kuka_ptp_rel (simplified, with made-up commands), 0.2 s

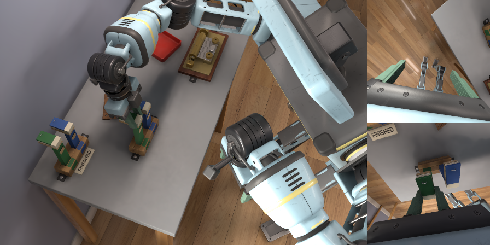R joints 136 26 -92 68 -64 99 -95, 582 -147 166, -19 19 -96, -65 -76 -2, 29. L joints 151 35 -87 111 119 -99 79, 411 129 238, 0 0 -100, 0 -100 0, 110. Torso joints 330. Base. Camera 670 418 1127, -19 -46 -87, -94 35 2

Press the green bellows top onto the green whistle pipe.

R: PTP_REL {A1 0.17, A2 0.27, A3 0.06, A4 0.79, A5 0.04, A6 -0.12, A7 0.51}
R: GRIP(42.4)
L: PTP_REL {A1 0.18, A2 0.25, A3 0.14, A4 0.51, A5 0.17, A6 0.04, A7 0.30}
